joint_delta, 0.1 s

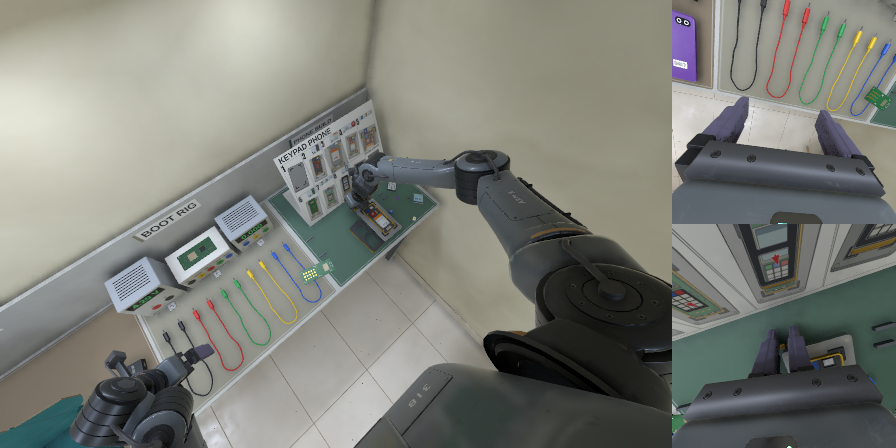R joints 50 45 -84 62 -46 -16 -73, 521 -395 18, 19 -2 -98, -14 -99 0, 16. L joints -8 11 -6 128 38 -115 160, 370 269 227, 12 -10 -99, 9 -99 11, 94. Torso joints 601. Base. Head -40 66. Camera 206 -38 891, 31 -26 -91, -64 -77 0

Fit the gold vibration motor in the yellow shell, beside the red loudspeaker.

R502504501506497498502498 B500500500
